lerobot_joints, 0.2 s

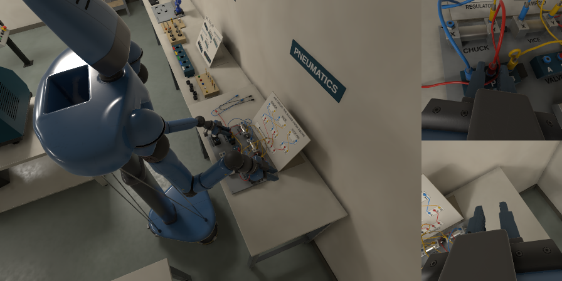R joints 20 5 140 0 -95 0, 505 -372 1216, 72 -26 -65, -34 -94 0, 26. L joints 4 -13 86 47 -29 -59, 499 166 863, 76 -30 -57, -37 -93 0, 24. Torso joints 816. Base. Camera 186 -726 2134, 11 56 -82, 94 -33 -10
{"right_j1.pos": 20.4, "right_j2.pos": 5.2, "right_j3.pos": 139.9, "right_j4.pos": 0.3, "right_j5.pos": -95.4, "right_j6.pos": -0.1, "right_grip.pos": 28, "left_j1.pos": 4.1, "left_j2.pos": -12.9, "left_j3.pos": 86.1, "left_j4.pos": 47.3, "left_j5.pos": -29.1, "left_j6.pos": -59.1, "left_grip.pos": 25, "t1.pos": 815.6, "forward.pos": 0.0, "left.pos": 0.0, "turn_left.pos": 0.0}

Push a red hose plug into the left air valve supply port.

{"right_j1.pos": 20.6, "right_j2.pos": 5.1, "right_j3.pos": 140.1, "right_j4.pos": 0.4, "right_j5.pos": -95.4, "right_j6.pos": -0.2, "right_grip.pos": 28, "left_j1.pos": 4.0, "left_j2.pos": -13.0, "left_j3.pos": 86.6, "left_j4.pos": 46.1, "left_j5.pos": -29.5, "left_j6.pos": -57.9, "left_grip.pos": 30, "t1.pos": 815.9, "forward.pos": -0.1, "left.pos": 0.0, "turn_left.pos": 0.0}
